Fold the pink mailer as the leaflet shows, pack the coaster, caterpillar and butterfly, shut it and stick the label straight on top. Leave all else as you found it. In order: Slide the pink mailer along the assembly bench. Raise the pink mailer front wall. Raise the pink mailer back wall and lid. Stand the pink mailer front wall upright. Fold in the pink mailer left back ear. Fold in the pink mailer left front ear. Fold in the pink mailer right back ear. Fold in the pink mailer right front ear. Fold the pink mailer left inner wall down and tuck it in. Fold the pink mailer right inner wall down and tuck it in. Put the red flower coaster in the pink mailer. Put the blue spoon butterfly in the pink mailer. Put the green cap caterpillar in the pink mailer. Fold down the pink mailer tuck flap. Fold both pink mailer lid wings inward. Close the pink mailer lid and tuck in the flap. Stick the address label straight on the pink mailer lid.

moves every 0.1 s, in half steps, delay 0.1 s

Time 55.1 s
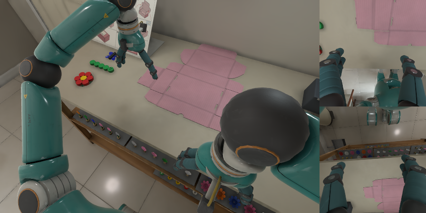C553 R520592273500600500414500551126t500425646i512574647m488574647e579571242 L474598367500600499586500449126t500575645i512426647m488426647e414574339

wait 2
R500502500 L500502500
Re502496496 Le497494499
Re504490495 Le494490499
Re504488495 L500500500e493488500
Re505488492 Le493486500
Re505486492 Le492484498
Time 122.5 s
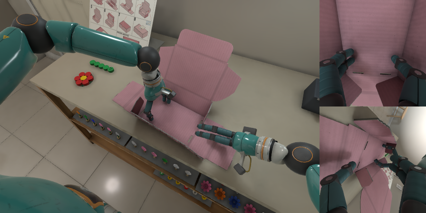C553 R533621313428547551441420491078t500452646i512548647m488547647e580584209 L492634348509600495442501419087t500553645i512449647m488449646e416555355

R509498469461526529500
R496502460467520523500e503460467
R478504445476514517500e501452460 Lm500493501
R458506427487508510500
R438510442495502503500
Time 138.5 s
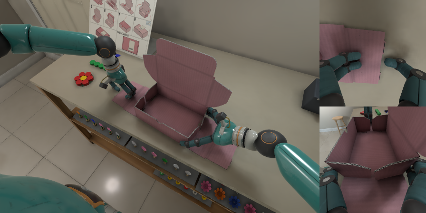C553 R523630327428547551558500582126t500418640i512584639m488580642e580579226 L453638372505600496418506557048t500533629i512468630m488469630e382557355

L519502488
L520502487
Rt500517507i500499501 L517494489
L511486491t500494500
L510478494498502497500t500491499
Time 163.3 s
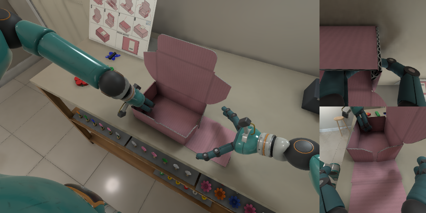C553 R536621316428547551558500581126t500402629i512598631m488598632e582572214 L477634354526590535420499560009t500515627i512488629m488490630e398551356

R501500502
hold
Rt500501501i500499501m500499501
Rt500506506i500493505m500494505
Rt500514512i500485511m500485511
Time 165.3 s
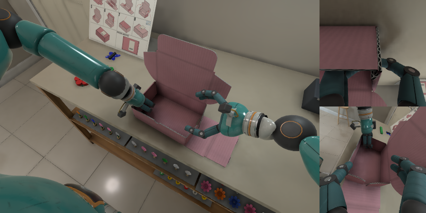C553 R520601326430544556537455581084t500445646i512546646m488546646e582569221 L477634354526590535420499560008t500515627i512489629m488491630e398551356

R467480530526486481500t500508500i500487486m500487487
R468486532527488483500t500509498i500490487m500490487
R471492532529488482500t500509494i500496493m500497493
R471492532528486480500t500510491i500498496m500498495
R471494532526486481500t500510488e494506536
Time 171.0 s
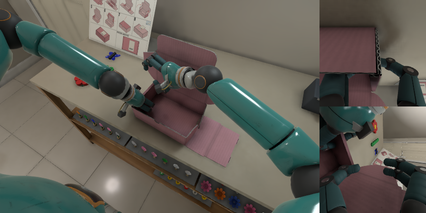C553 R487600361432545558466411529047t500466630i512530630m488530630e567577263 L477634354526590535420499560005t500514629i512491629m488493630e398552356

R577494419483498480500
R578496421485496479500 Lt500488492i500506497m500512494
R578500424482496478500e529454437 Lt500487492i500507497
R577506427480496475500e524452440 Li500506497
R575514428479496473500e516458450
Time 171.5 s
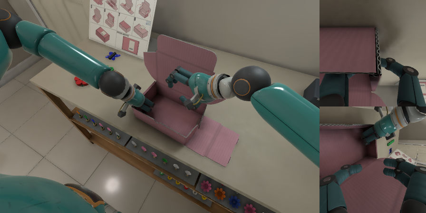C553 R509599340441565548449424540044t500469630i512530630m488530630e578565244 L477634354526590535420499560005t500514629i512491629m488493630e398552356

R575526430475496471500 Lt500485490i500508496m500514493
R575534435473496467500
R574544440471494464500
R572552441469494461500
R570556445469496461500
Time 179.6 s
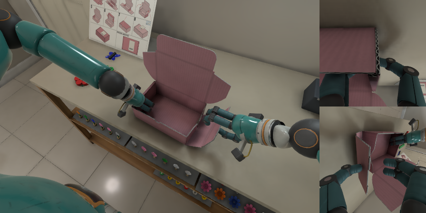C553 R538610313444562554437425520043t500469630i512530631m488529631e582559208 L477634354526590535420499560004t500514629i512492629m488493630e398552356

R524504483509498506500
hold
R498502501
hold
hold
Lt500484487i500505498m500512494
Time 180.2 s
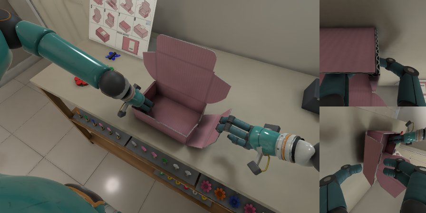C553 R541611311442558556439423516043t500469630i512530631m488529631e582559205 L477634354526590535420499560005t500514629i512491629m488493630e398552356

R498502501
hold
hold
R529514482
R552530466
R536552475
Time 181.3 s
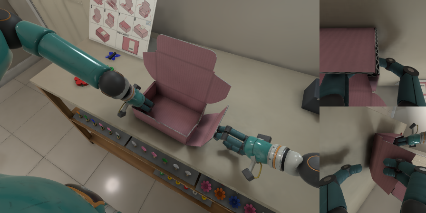C553 R540622312436551558444418511043t500469630i512530631m488529631e582567205 L477634354526590535420499560004t500514629i512491630m488493630e398552356

R436484542505498509500
R440486540501500502500
R449492536494504490500
R460496530486506478500
R469502522479510470500e500424568
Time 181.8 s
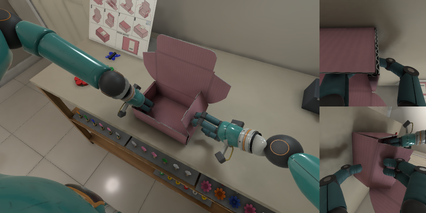C553 R524619322436551558444418511043t500469630i512529630m488529631e582571217 L477634354526590535420499560004t500514629i512491630m488493630e398552356

R477508516476512465500i500502501
R483516515473512460500
R487524513468514456500
R491526512469516453500i500502502
R496526512473516456500t500501500i500501502
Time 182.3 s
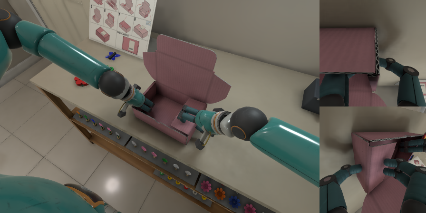C553 R519623326466582547422448534044t500469630i512530630m488529631e581556236 L477634354526590535420499560004t500514629i512491630m488493630e398552356

R498522508481512469500
hold
R502506499495502496500i500499501
R502504499497500499500t500502500i500498501
R500504500i500498500
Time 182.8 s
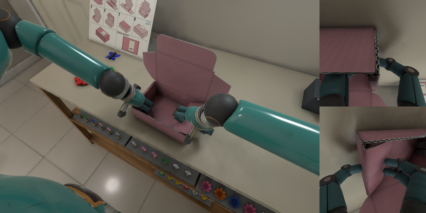C553 R519626327485591539417467545044t500469630i512532631m488529631e576554249 L477634354526590535420499560004t500513629i512491630m488493630e398552356

R500504500i500498500
Rt500502500i500501501m500498500
R500510500499502494500t500501500i500502500m500495500
R502516499499504487500
R503520498498504482500m500495500
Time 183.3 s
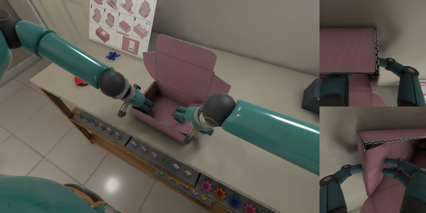C553 R519627327488591539416470546043t500469630i512533632m488527631e576555250 L477634354526590535420499560004t500513629i512491630m488493630e398552356

R506520499501504483500t500501500i500499500m500499500
R505518497502504485500t500504499i500497499m500498499e493502516
R505516497504502488500m500498499e492500514
R507512496504502488500i500497499e495502510
R508510497503504489500t500502499i500498499e495506510
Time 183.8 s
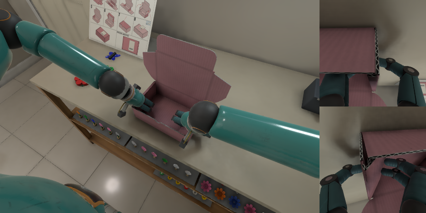C553 R521631326502591541414481548038t500473629i512531631m488525630e574555254 L477634354526590535420499560004t500513629i512491630m488493630e398552356

R508508497502504487500t500502500i500498499m500497500
R508508497503504486500t500502500
R505508497503504489500i500498499m500496499
R505506497497504492500t500503499i500497499m500496499
R506506499496504493500t500503499m500495499
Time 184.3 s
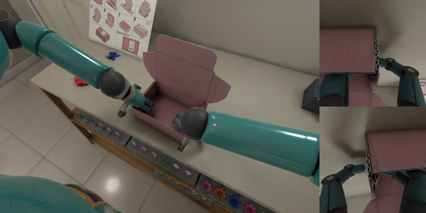C553 R522633326514589543414489550034t500475629i512528630m488523630e572557257 L477634354526590535420499560005t500513629i512491630m488493630e398552356

R504504500497502495500t500503499i500497499
Rt500503499i500497499m500494499
Rt500503499i500497500m500494499
R500500500t500503499i500496499m500493498 L500500500
Rt500504499i500496499m500493498
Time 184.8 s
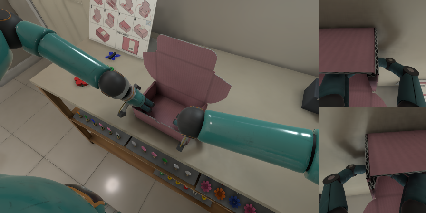C553 R523633326517590541415492552027t500480627i512525629m488522630e571557259 L477634354526590535420500560005t500513629i512491630m488493630e398552356

Rt500504499i500496499m500492498
Rt500504499i500495499m500492498
Rt500504499i500495499m500492498
Rt500505499i500495499m500491497
Rt500506498i500494498m500490496
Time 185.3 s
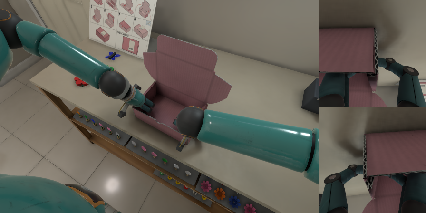C553 R523633326517590541415492552021t500482627i512522629m488519630e571557259 L478634354526590535420500560005t500513629i512491630m488492630e398552356

Rt500507498m500490496
Rt500507497i500493498m500489495
R504502502t500508497m500489495
R507502500499500498500i500493498m500488495
R509504499497500495500t500509496i500492497m500488494
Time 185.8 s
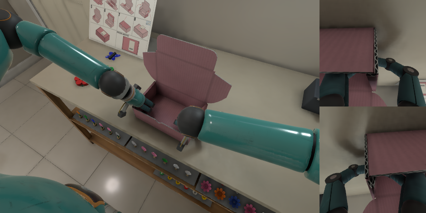C553 R523633326517590541415493551017t500485627i512520629m488518631e571557259 L477634354526590535420499560005t500513629i512491630m488492630e398552356

R508506497496502493500t500509496m500486494
R508506497496504493500t500509496i500491497m500486493
R508506497496506493500t500509496m500486493
R506506499497504495500i500491497m500485493
Rt500509496m500485492
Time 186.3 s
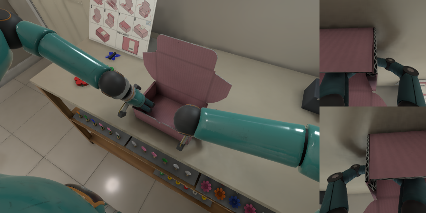C553 R524633325523590538415499553010t500489626i512516629m488515630e570557262 L478634354526590535420500560005t500513629i512490630m488492630e398552356

Ri500491496m500484492
Rt500509496
hold
hold
hold
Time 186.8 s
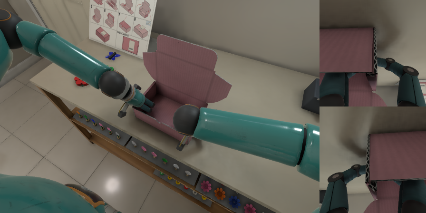C553 R524634325523590537415500553008t500489626i512515629m488514630e570557262 L478634354526590535420500560005t500513629i512490630m488492630e398552356

Lt500491493i500504498m500507497
Lt500499499i500501500m500501500
Lt500501500i500499500m500499500
Lt500503500i500497500m500497500
Lt500504500i500496500m500496500
Lt500507500i500493500m500491500
Lt500513501i500485500m500482500
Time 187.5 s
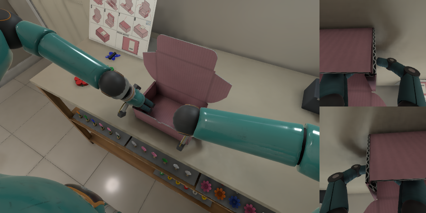C553 R525634325523590537415500553008t500489626i512515629m488514630e570557262 L477634354525590535420499560012t500517629i512487630m488489630e398552356

Rt500509497i500492497m500484491 Lt500516502i500481501m500479500
Li500486500m500485500
hold
hold
Li500499500
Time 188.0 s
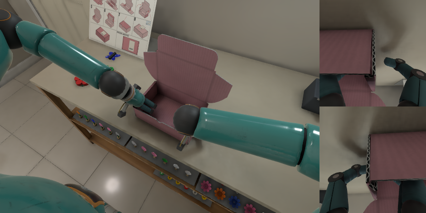C553 R525633325523590537416500554007t500489626i512514629m488513631e570557262 L477634354525590535420499560047t500533631i512469630m488469631e398552356

Lt500500499
hold
L499482498t500499499
L497442495
L499414491499500498500
L504412491494500494500
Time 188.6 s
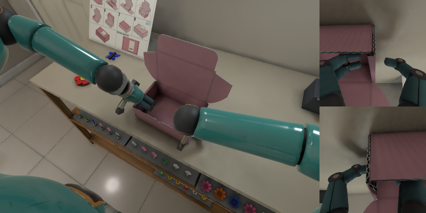C553 R525634325523590537416500554007t500489626i512514629m488513631e570557262 L477626353526590535420500560048t500533630i512468631m488468631e396549356

L514422489486502490500
L528434488478504483500e473470491
L544448487468504475500
L557460486460504466500
Rm500484490 L565466483455504462500
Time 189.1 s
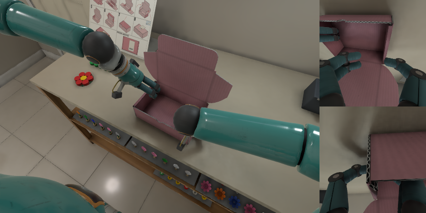C553 R525634325523590537416500554006t500490626i512514629m488513631e570557262 L485608349541590516424525560048t500533630i512468631m488468631e390540354

L565468483455504462500
L567470482455504462500
L568472481457504461500
L573476481459504464500
L581484478463504467500e539564509
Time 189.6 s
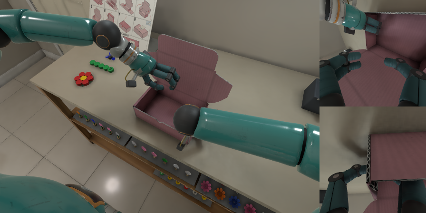C553 R525634325524590537416500554006t500490626i512514629m488513631e570557262 L506598343572566478445574539048t500533630i512468631m488468631e390553356

L592492474468504471500e558566506
L600500469473502475500e574568501
L607508467476502480500e586570494
L607512467478502480500e592570485
L591522472483502484500e581568478
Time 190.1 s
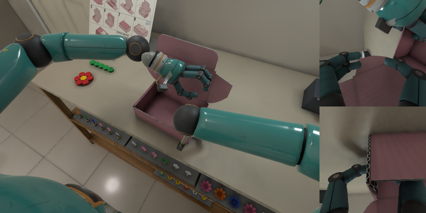C553 R525634325524590537416500554006t500490626i512514629m488513631e570557262 L531597335583542463463591520048t500533630i512468631m488468631e405568356

L557540481490500492500
L525542491495498496500
L508524497
hold
Rt500508497m500484489
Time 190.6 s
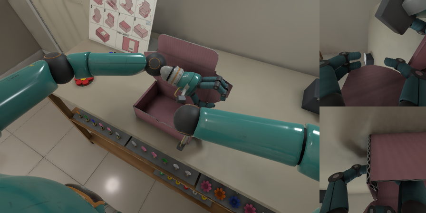C553 R525634325524590537416500554006t500490626i512513629m488513631e570557262 L542604332585534460469594514048t500533630i512468631m488468631e418581352

hold
hold
hold
L499500503
L499498503
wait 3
Rt500507498i500494497 L505514497500502500500
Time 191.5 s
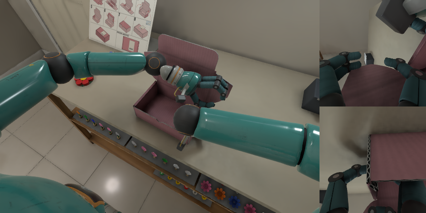C553 R525634325524590537416500554006t500490626i512513629m488512630e570557262 L542604332585534461469594514048t500533630i512468631m488468631e417581352

Rt500506499i500495497m500485489 L507524496500504500500
Rt500505499i500496498m500486490 L505524497500504500500
L503516501
Rt500505499i500497498m500487491 L501518502t500502500
Rt500504499 L501522502t500504500
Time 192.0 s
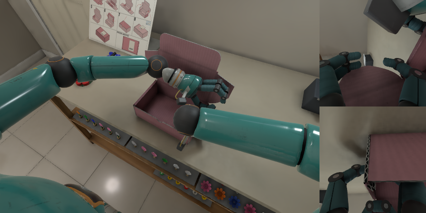C553 R525634325524590537416500554006t500489627i512513629m488512630e570557262 L542607331584534459469594515045t500530629i512468631m488468631e419584350

Ri500498499m500488492 L501526502t500506501
Rt500505500i500497499m500487492 L501528502t500508501
Rm500488492 L501532502t500510502
L501536502t500512503
Ri500499500m500489493 Lt500513503
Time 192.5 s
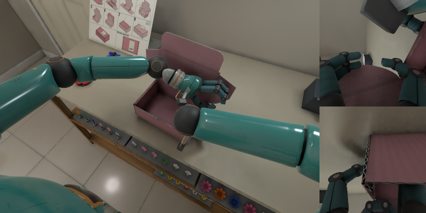C553 R525634325524590537416500554005t500489628i512512629m488510630e570557262 L543608331584535459468594515041t500526627i512468631m488468631e419584350

Rt500504499m500490493 Lt500515503
Rt500503499i500500501 Lt500517503
Rt500503500m500491494 Lt500519503
Rt500502500 Lt500519503
Ri500500499m500492495 Lt500519503
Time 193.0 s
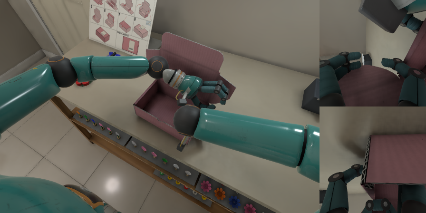C553 R525634325523590537416500554005t500489628i512513630m488510630e570557262 L543608331584536460467593515042t500527628i512468631m488468631e419584350

Rt500502500m500493496 Lt500518503
R501504502499500498500m500494496 L501538502t500517502
R501504502497500495500 L501542502
R501504502496500493500 L498544501
R501506502497502495500t500503499 L498546501
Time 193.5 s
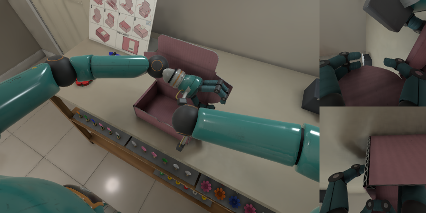C553 R525634325525590536416502553006t500488629i512513629m488510630e569557263 L543608332584537460467593516046t500531629i512468631m488468631e420583351

hold
R503504501497500499500
Lt500516502
hold
Ri500499500m500495498 L500538500
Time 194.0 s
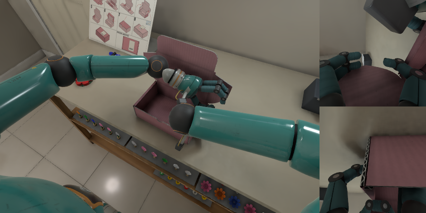C553 R525634325528590534416505554006t500488629i512513629m488510630e568557265 L542608332584537460467593516045t500530628i512468631m488468631e419583351

Rt500501500i500499500m500498500 L500510500t500516502e495516496
Rt500499500i500501500m500501500 L497478502
Rt500497500i500503500m500502500 L480458505500502500500t500513501
Rt500496500i500504500m500503500 L452452511504502507500t500505500
Rt500495501i500505500m500504500 L424466514511504517500t500492500
